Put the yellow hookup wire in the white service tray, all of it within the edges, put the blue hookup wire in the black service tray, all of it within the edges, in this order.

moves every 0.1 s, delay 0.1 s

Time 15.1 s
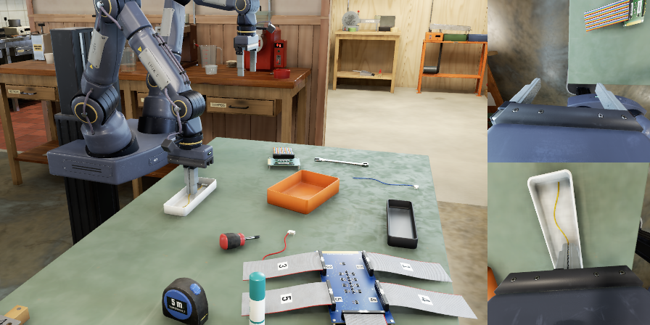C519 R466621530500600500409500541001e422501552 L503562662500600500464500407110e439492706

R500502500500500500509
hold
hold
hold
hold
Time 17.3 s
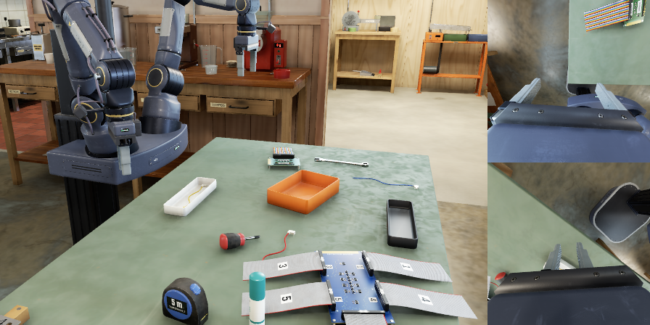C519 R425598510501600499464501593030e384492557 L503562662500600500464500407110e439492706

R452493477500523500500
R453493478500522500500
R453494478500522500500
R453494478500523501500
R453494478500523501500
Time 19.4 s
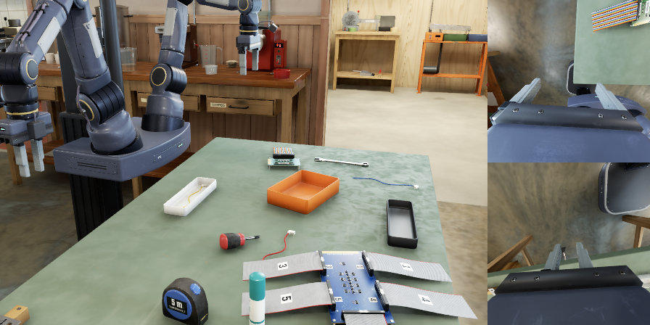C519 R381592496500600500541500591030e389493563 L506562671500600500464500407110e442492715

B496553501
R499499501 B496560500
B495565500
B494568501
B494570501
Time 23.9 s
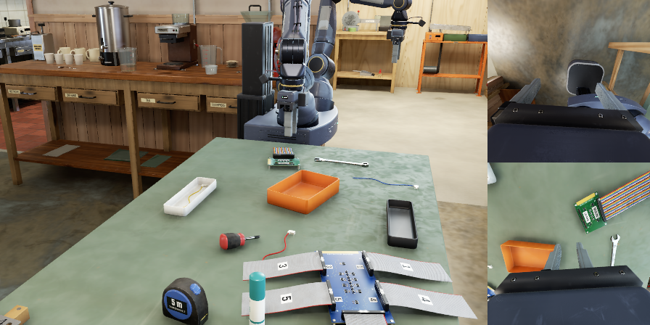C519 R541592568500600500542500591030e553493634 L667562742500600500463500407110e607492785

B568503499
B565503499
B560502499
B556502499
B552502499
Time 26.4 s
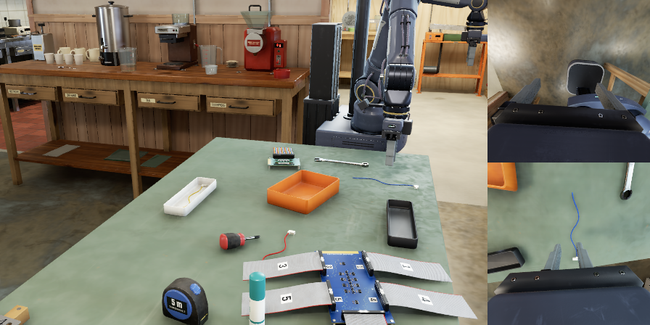C519 R601611549500600500540500592030e619499602 L727562720500600500462500407110e664492765

R501522503
R501514502500499500500
R501507501
R500503501
R499501501
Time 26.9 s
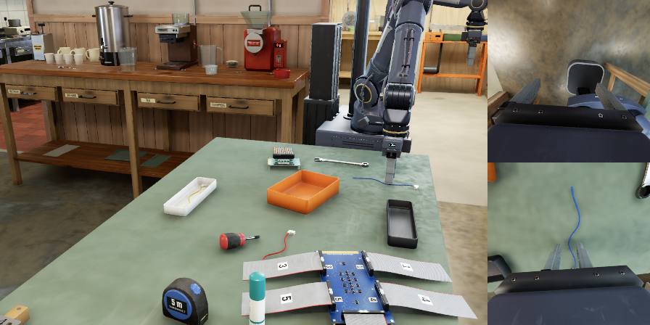C519 R602620550500600500538500592030e621502598 L727562720500600500462500407110e664492765

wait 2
R500499501
R500500501500500500483
R500503500500501500500
R500506500500502500500
R500506500
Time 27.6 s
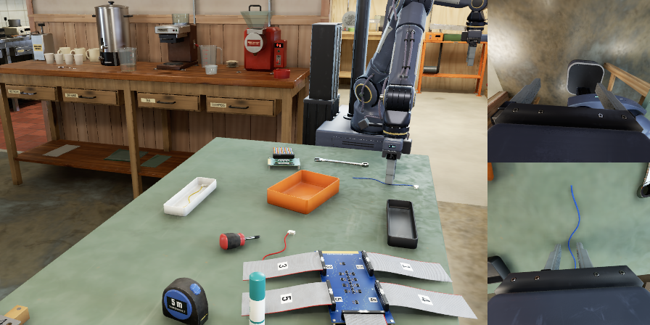C519 R602621550499600500539500592030e622503596 L727562720500600500462500407110e664492765

R500505500
R500504501
R499503501
hold
hold
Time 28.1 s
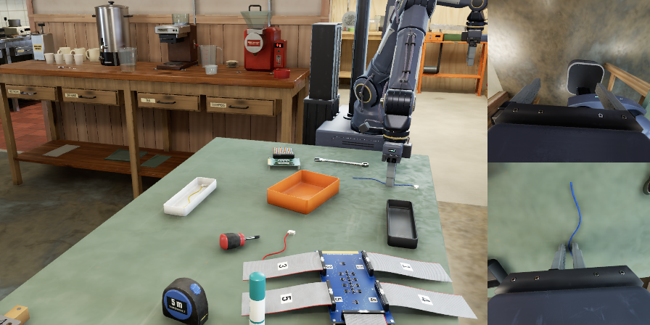C519 R602623550500600500540500592013e622504595 L727562720500600500462500407110e664492765

R499502501500500500487
hold
hold
R499500500500500500503
hold
hold
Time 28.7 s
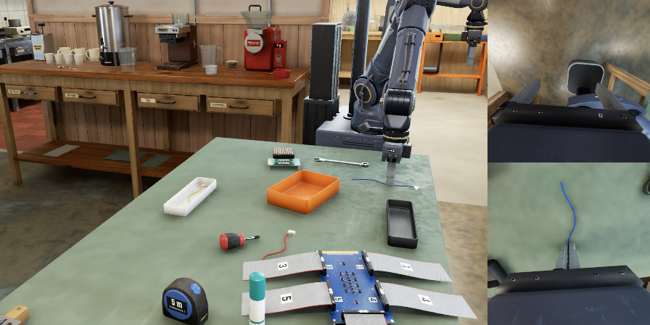C519 R602623550500600500540500592002e622504595 L727562720500600500462500407110e664492765

hold
hold
R500500500500500500494
hold
hold
hold
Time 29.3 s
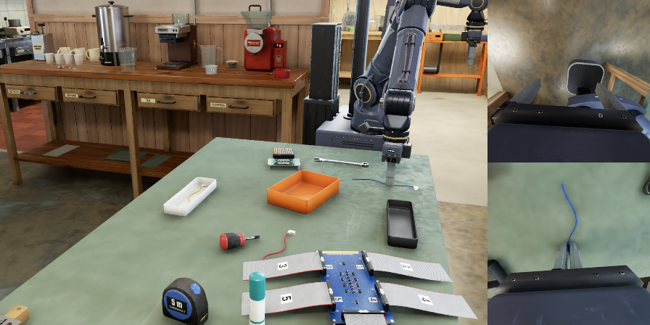C519 R602623550500600500540500592006e622504595 L727562720500600500462500407110e664492765

hold
hold
R499499501
R499493501
R499484501
R499471499
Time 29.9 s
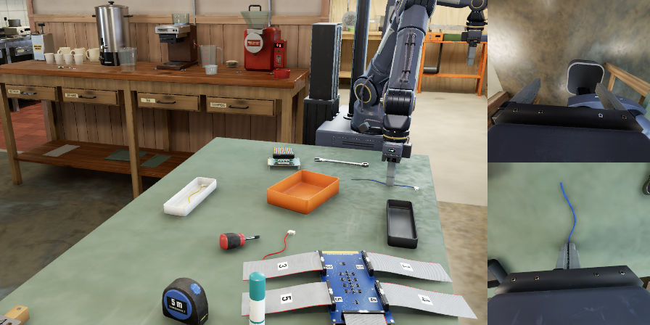C519 R602623549500600500540500592002e622504596 L727562720500600500462500407110e664492765

R499461497
R498464495
R498476494
R499488495
hold
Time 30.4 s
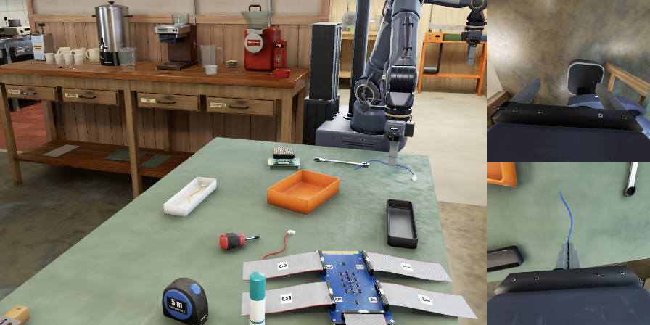C519 R602607547500600500540500592002e618498605 L727562720500600500462500407110e664492765

hold
hold
hold
hold
hold
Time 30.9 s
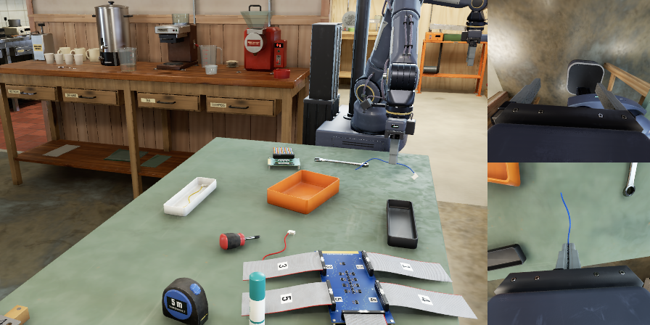C519 R602606547500600500540500592002e618498605 L727562720500600500462500407110e664492765

R498498496500496500500
R498497491500491500500
R497496485500485500500
R496495480500481500500
R494495474499476500500
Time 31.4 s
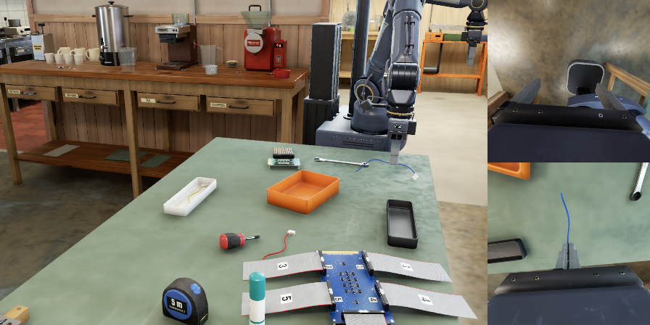C519 R601605543500600500529500596002e618499602 L727562720500600500462500407110e664492765

R493495470499473500500
R493496468500471500500
R493497468500471500500
R493498469500471499500
R493499469499471499500
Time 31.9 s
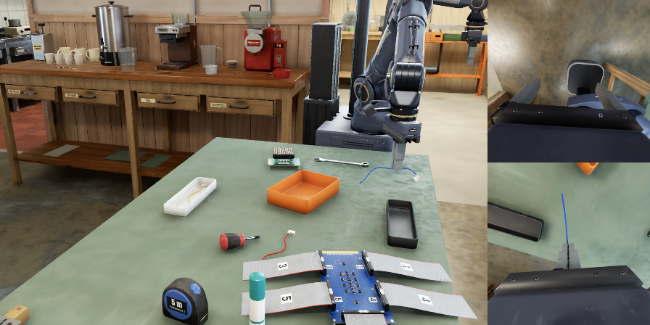C519 R598603525500600500475500597002e619508590 L727562720500600500462500407110e664492765

R493499468499471500500
R493499468499471500500
R493499468500470500500
R493499469500471500500
R493499469499471500500
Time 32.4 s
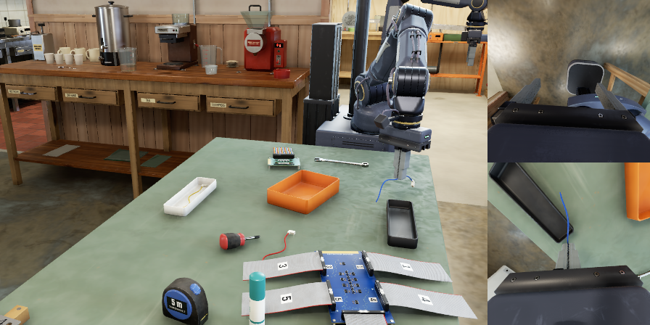C519 R595603510500600500433500574002e616518580 L727562720500600500462500407110e664492765

R493499470499472500500
R493499472499474500500
R495499477499479500500
R496499483499485500500
R498499489500489500500
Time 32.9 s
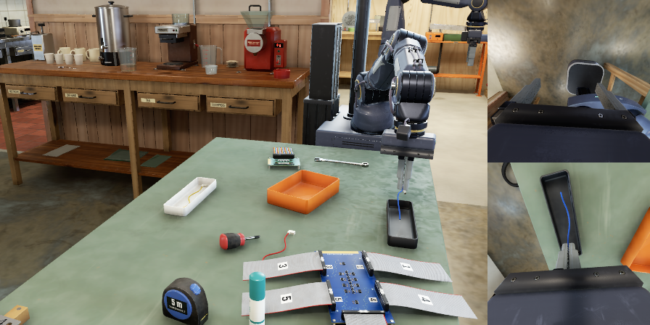C519 R592603493500600500405500533002e609536569 L727562720500600500462500407110e664492765

R498499494500494500500
R499499498499497500500
hold
R500498501
hold
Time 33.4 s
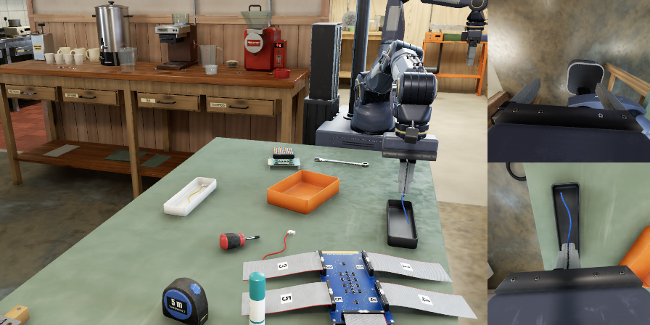C519 R591603491500600499403500524002e608539568 L727562720500600500462500407110e664492765

hold
hold
hold
hold
R501503500
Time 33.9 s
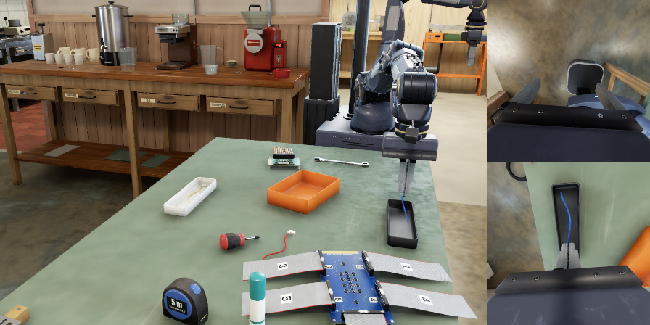C519 R591603491500600499403500525002e608539568 L727562720500600500462500407110e664492765

R502509498500499500500
R502516498
R501521499500499500500
R500523500
R500523501500499499500
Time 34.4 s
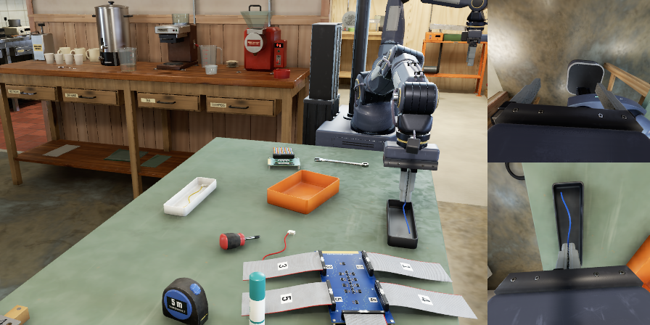C519 R592611490500600500403500523002e608544566 L727562720500600500462500407110e664492765

R498516502498500494500
R498510502497500488500
R497505502496500485500
R498505501496500484500
R499504501496500485500
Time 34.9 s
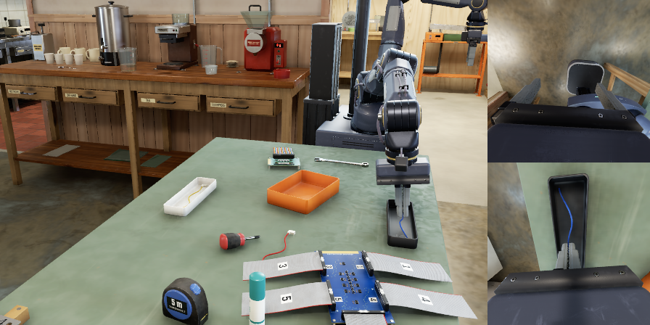C519 R591618490516599496404517522001e601545566 L727562720500600500462500407110e664492765

R498504501497500487500
R499503501498500490500
R499502501498500493510
R500501502499500497508
hold
